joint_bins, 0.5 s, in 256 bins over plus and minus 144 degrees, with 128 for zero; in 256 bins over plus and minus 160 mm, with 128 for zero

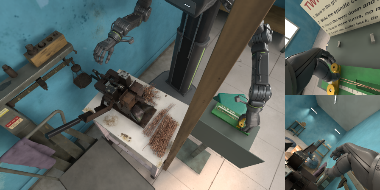R joints 2 12 -21 118 -6 -38 17, 535 -83 285, 64 18 -74, 72 20 67, 35, tips 12 15 105, 18 63 106, 3 63 105, -10 64 102, -23 65 92. L joints -40 24 41 100 32 -52 22, 204 569 80, -7 -10 -99, -65 -75 12, 33, tips 12 -16 105, 20 -62 105, 5 -62 105, -8 -34 55, -18 -32 49. Torso joints 859. Base. Camera 771 460 925, -33 -38 -87, -73 69 -2

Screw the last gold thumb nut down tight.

128 128 128 128 128 128 128 113 128 128 128 128 128 128 128 128 128 128 128 128 128 128 128 147 118 134 126 100 108 153 87 128 124 128 128 130 128 128 131 128 128 128 128 128 128 128 129 128 128 128
